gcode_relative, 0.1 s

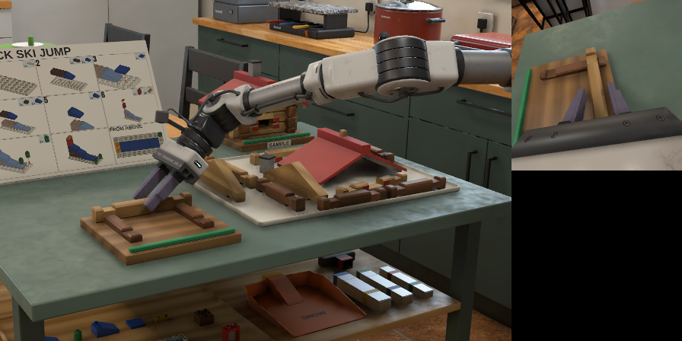R 812 545 45, 21 71 -67, 96 -28 0, 40. Base. Camera -326 1529 545, 63 -72 -28, -75 -67 2

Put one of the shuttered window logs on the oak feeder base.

G91 G1 X0.1 Y0.1 Z1.8
